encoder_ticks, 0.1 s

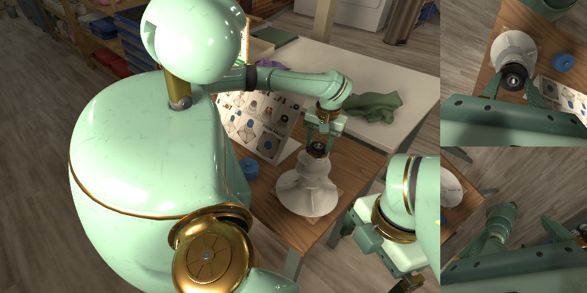R joints 112 64 -89 138 -112 117 -145, 310 -242 369, 0 0 -100, 0 -100 0, 110. L joints 70 33 -64 103 120 -132 -28, 462 152 251, 0 -1 -100, -65 76 -1, 49. Torso joints 376. Base. Camera 32 -386 850, 15 71 -68, 97 -25 -5
3324,2782,1030,3621,770,3377,402,110,2850,2425,1315,3221,3418,543,1732,49,376,0,0,2048

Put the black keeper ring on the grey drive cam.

3324,2782,1030,3621,770,3377,402,110,2861,2427,1311,3224,3431,541,1739,49,376,0,0,2048
